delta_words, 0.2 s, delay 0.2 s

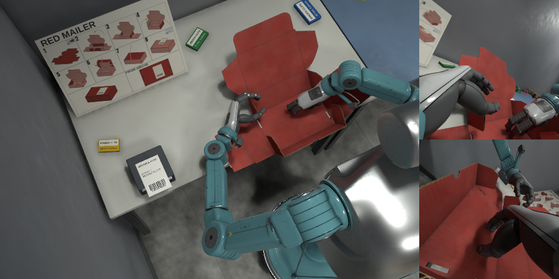R 320 1323 592, -5 99 9, -96 -2 -29, 45, tips 15 17 124, 21 77 126, 4 77 126. L 162 1239 571, 90 20 39, 36 17 -92, 30, tips 15 -24 124, 21 -69 126, 4 -69 126. Base. Camera 2122, 0 94 34, 100 0 0

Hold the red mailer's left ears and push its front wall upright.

R down 11 tipleft 1 close 15t500507500i500500500m500500500 L right 9 up 2 away 13 tipnear 5 ccw 4 tipright 10 open 1t500500500i500500500m500500500 B500500500
